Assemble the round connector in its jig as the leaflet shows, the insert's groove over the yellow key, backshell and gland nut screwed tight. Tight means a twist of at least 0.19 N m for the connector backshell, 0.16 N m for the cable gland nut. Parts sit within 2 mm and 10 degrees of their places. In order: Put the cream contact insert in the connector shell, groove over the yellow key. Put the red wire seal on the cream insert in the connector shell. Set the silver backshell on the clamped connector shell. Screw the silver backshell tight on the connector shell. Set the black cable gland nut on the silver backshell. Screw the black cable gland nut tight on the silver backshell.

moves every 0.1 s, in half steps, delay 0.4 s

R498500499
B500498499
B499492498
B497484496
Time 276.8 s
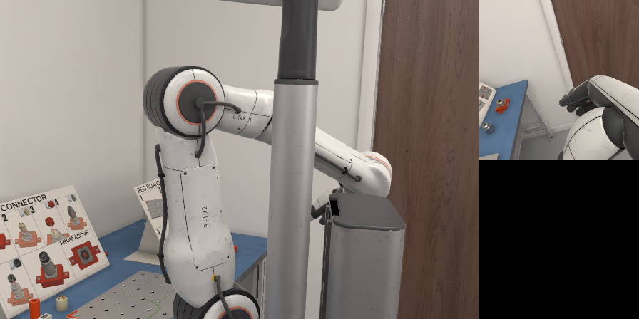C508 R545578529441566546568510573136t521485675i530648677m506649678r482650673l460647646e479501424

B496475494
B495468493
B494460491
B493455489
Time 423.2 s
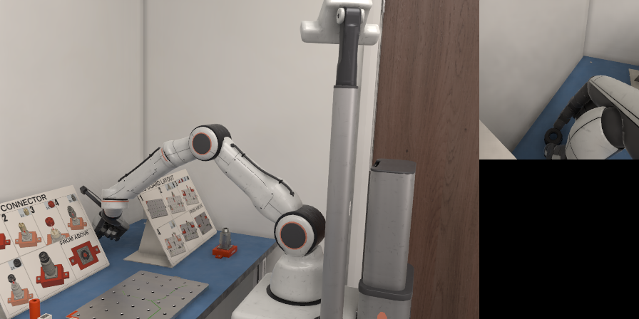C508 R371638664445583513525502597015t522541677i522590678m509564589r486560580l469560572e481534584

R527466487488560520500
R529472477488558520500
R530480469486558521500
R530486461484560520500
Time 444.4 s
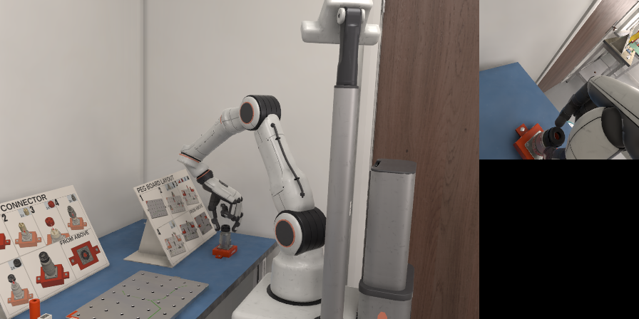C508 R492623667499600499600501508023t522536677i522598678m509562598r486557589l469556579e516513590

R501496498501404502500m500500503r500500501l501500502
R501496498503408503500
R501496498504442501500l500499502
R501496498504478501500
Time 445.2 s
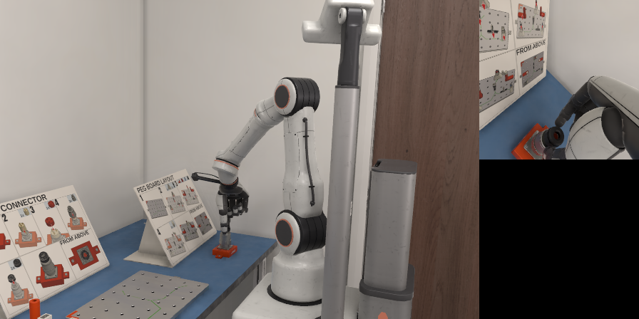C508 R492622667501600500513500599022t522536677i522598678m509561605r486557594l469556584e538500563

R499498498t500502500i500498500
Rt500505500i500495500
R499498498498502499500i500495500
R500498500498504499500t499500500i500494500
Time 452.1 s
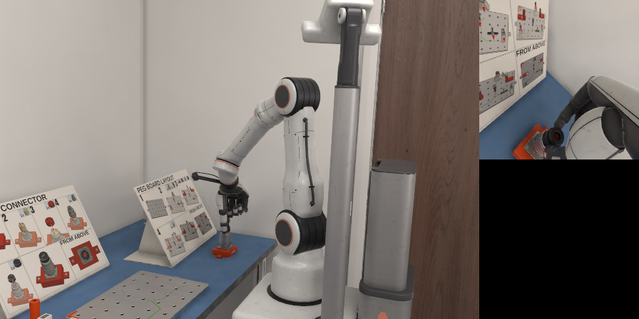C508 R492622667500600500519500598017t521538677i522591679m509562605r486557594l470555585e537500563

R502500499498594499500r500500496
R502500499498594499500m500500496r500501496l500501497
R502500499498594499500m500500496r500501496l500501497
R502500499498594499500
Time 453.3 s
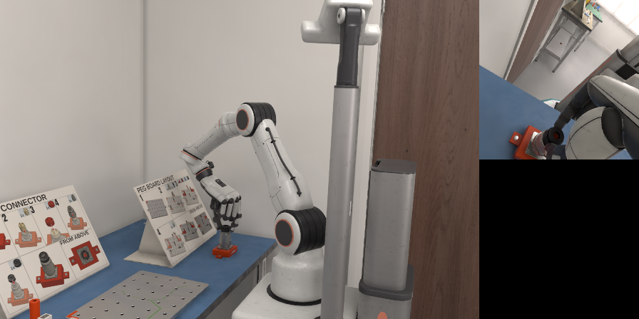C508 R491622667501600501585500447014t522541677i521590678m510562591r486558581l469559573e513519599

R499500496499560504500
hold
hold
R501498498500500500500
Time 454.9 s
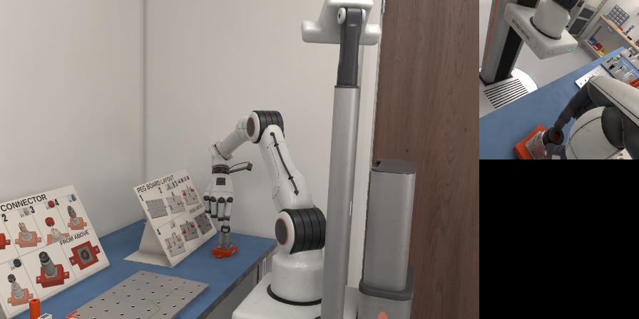C508 R491622667502600499501499400015t522541677i522590678m509564589r485560579l469560572e521524610

R503500497501434498500t500499500i500502500
R502498499501406498500t500498500i500503500
R501498498501394498500t499497499i500504500
R501498498501392496500
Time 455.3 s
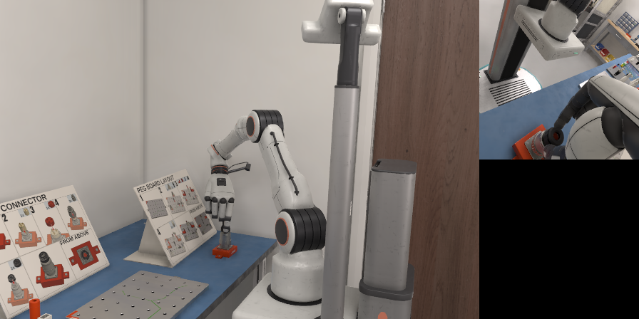C508 R491623666499600500517500401019t523538677i522592678m509564589r485560579l469560572e520524609

R502496501501394496500t499499500m500497505r500500504l501497504
R502496501501390496500m500497510r500498505l500498504
R500496500501392496500i499501500m500499512r500498510l500499506
R501494498503392497500m500500509l501499503
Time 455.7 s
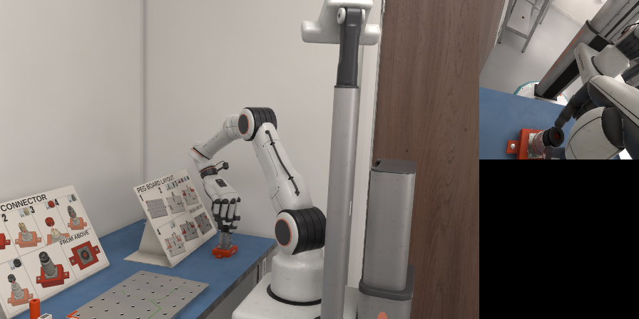C508 R491623666498600500574501432023t522536677i522595678m509564589r485560579l469560572e515522604

R500494500502392499500m500501506l502497505
R500496500502392499500r500500503l501498505
R501496498502394499500i500499500m500501502r500500503l501499504
R501496498502400501500
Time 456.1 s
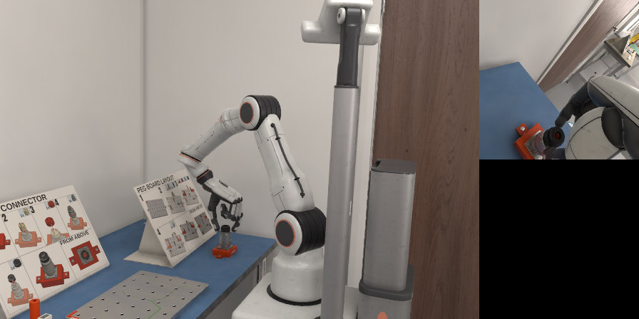C508 R492623667499600499600501508023t522535677i521597678m509561600r486558588l468558578e516513590

R501496498502402501500m500500501l500500502
R501498498504408501500r500499501
R501496498503440503500
R501496498503478503500
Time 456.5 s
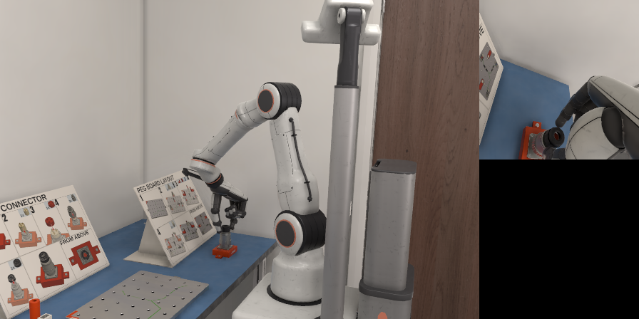C508 R492623667500600499555501583024t522535677i521598678m509562604r486558593l470555583e531502570

Rl501500500
hold
Rt500503500i500499500
R502500501500502500500t500506500i500495500
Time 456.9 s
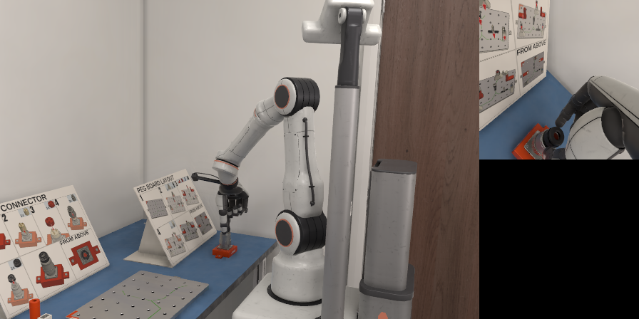C508 R492622667500600500513500599023t522535677i521598678m509562605r486557594l469555585e538500563

hold
Rt499500500i500495500
R500498500500502500500i500495500
R500498500500512500500i500495500
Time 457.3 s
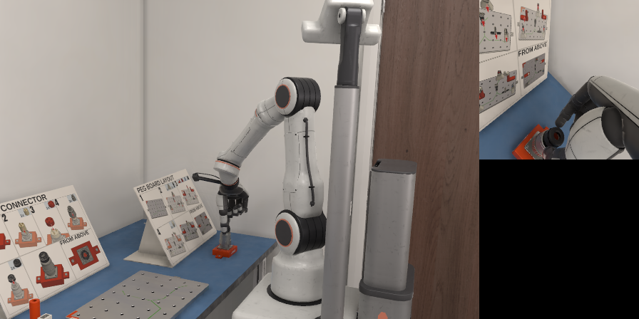C508 R492622667500600501513500599022t522537677i521597678m509562605r486557594l470555585e539500562

R500500500500524500500t500504499i500497499
R501500498500546500500t501513497i501491497m500500498r500501497l500501497
R501500498498570499500t502521495i502484495m500500495r500500496l501500496
R500500500498586499500t503523494i503481494r500500496l501501496
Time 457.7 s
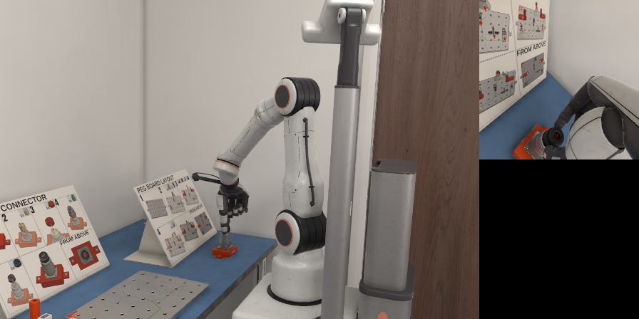C508 R492622667500600500515500599018t521537677i522592678m509562605r486557594l470555585e538500562

R500500500500594500500i503481494m500500495r500500496l501501496
R500500500499596498500i503481494m500500496r500500496l501501496
R500500500498594499500m500500496r500501496l501501497
R500500500498594499500t505522494m500500496r500501496l500501497
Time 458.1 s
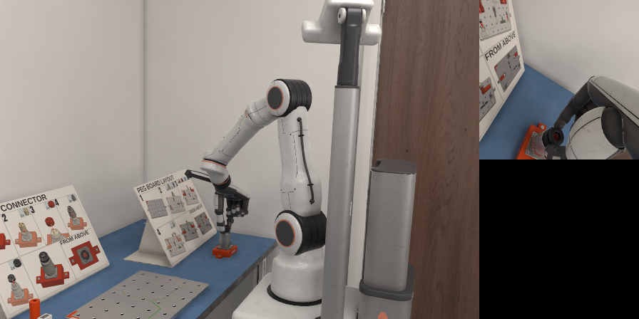C508 R492623667499600500562501579014t520540676i522590678m509562601r486557590l470556581e530502570

R501500498498596499500m500500496r500501496l500501497
R501500498498596501500m500500496r500501496l500501497
R501500498498596501500m500500496r500501497l500501497
R501502498498596501500
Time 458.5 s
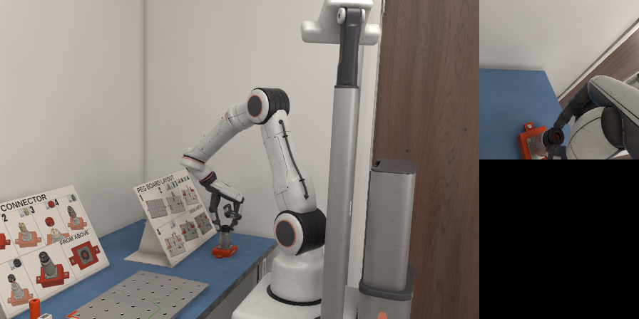C508 R492623667499600501596500527014t519540676i522590678m509562596r486558586l470557577e521507581

R501502498498594501500m500502498r499502498l500501499
R501502498499596504500
R501502498499598504500
R501502498499594504500
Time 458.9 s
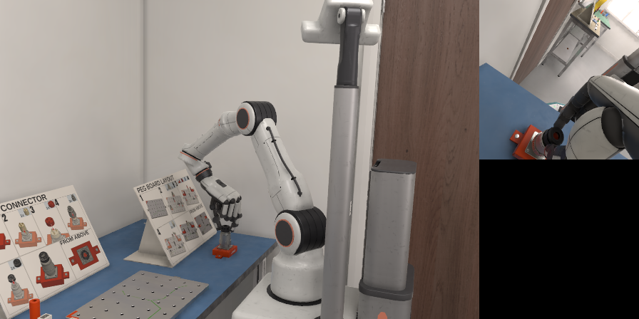C508 R491623666501600501589500454014t521541676i522590678m510562591r486559581l469559573e514517596

R501502498499588504500
R501500498499560504500
R501500498501526504500
hold
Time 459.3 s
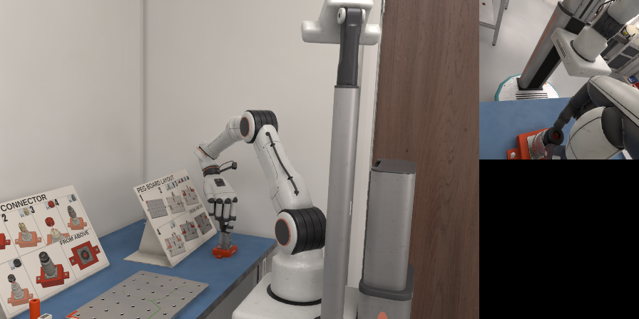C508 R491623666501600500527500404015t521541676i522590678m510564589r485560580l469560572e518525609

hold
R501502498499496502500t503519495i502484495r500501499
R501502496499490502500t501508498i501493498
R503502497500478500500t500499500i500501500r500499500
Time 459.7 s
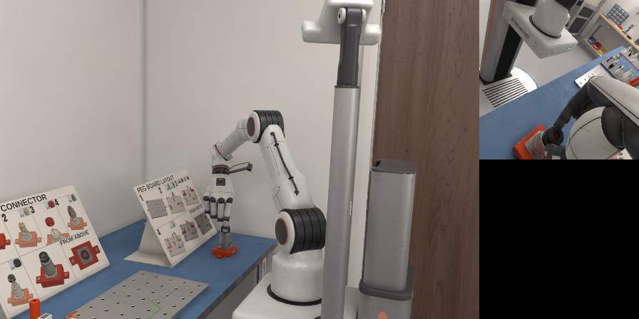C508 R491622667501600500500500400015t522541677i522590678m510564589r485560580l469560572e522524610

R503500497500462500500r500499500
R502500499500434500500t500499500i500502500
R502500499500406500500t499499500i500502500
R501498498501394498500t499497500i500503500
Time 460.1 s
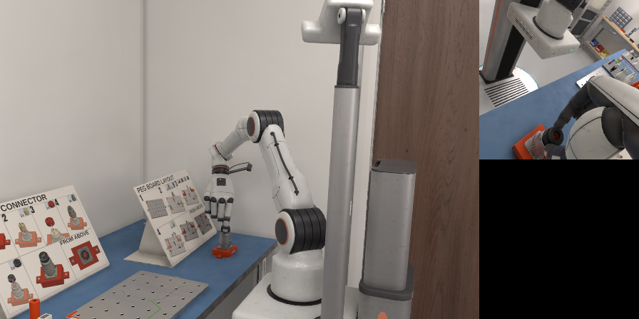C508 R491622666500600500505500400016t522539677i522590678m510564589r486561580l469560572e521524610

R501496498501392498500i500503500
R500496500501390496500m500499503r500499502l500499502
R502496501501390496500i500502500m500499508r500499506l501497504
R502496501501392498500m499499508r500499505l502496506
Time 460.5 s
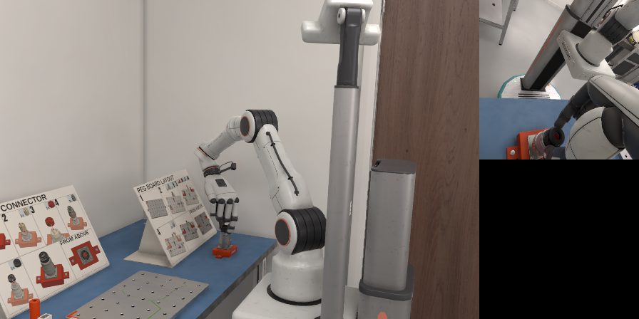C508 R491623666499600500557501418020t522537677i522593678m510564590r486560580l469560573e516524607

R500496500502394499500m499501506r500499509l501498507
R500496500502390499500t500501500i499501500m499501505
R501496498502392499500m500500503r500499506l500501504
R501496498502396501500m500500503r500500503l501500503
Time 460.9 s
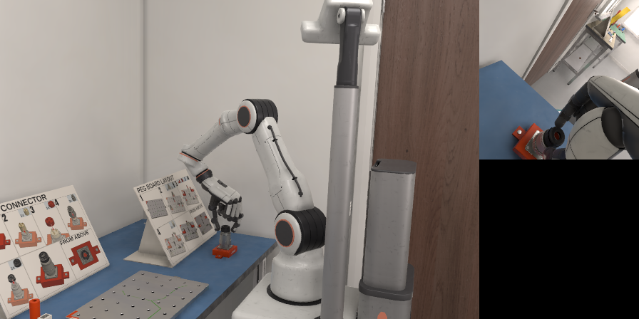C508 R492623667499600499600501497024t521535677i522597678m509563597r486558585l469556577e516513590

R501496498502398501500m500500503r500500502
R501496498502404501500
R499498496502408501500m500500502l500500501
R501496496504438501500m500499502
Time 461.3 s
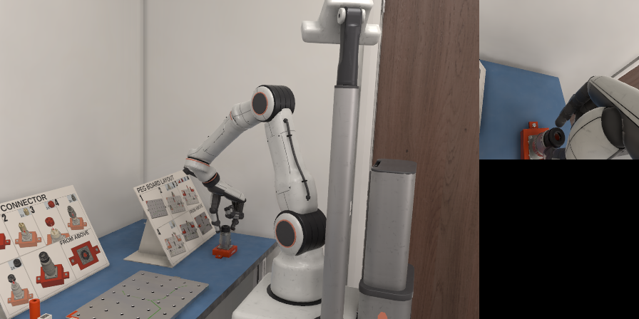C508 R492623667500600499570501572024t521536677i521598678m509563601r486557593l470556583e528503573

R502496499503478503500
Rm500499502
R500498500m500500501
Rt500502500
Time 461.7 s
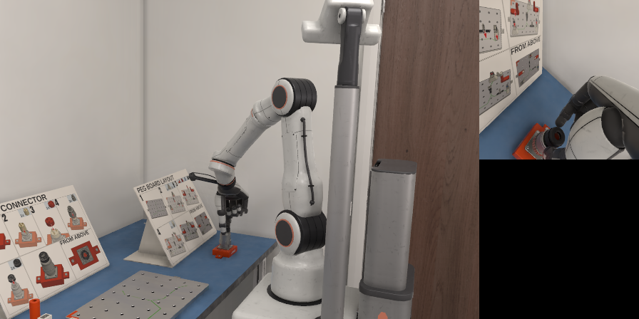C508 R492623667501600499515501599023t521536677i521598678m509562604r486557594l470556584e538500563

Rt500506500i500496500
hold
R501498498500502500500t500501500i500496500
Ri500495500
R500500500502510501500
